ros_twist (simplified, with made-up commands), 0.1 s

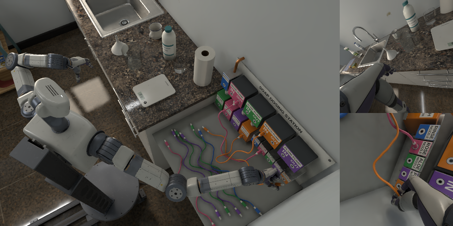R 325 -958 129, -14 -84 -52, 95 3 -31, 0, tips 14 39 125, 17 50 125, 6 44 68, -10 41 60, -22 41 54. L 401 199 272, 0 0 -100, -100 0 0, 96, tips 15 12 123, 21 -106 124, 4 -106 125, -13 -107 122, -28 -104 102. Base. Camera -152 -688 1375, 42 26 -87, 47 -88 -4

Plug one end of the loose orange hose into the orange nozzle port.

right_twist: {linear: {x: -0.026, y: 0.030, z: 0.040}, angular: {x: 0.17, y: -0.57, z: -0.49}}
right_gripper: {position: 0.000}
right_thumb: {thumb_x: 0.000, thumb_y: 0.000, thumb_z: 0.000}
right_index: {index_x: 0.000, index_y: 0.000, index_z: 0.000}
right_middle: {middle_x: 0.000, middle_y: 0.000, middle_z: 0.000}
right_ring: {ring_x: 0.001, ring_y: 0.007, ring_z: -0.010}
right_little: {little_x: 0.000, little_y: 0.000, little_z: 0.000}
left_twist: {linear: {x: 0.000, y: 0.000, z: 0.000}, angular: {x: 0.00, y: 0.00, z: 0.00}}
left_gripper: {position: 0.096}
left_thumb: {thumb_x: 0.000, thumb_y: 0.000, thumb_z: 0.000}
left_index: {index_x: 0.000, index_y: 0.000, index_z: 0.000}
left_middle: {middle_x: 0.000, middle_y: 0.000, middle_z: 0.000}
left_ring: {ring_x: 0.000, ring_y: 0.000, ring_z: 0.000}
left_little: {little_x: 0.000, little_y: 0.000, little_z: 0.000}
cmd_vel: {linear: {x: 0.000, y: 0.000}, angular: {z: 0.00}}
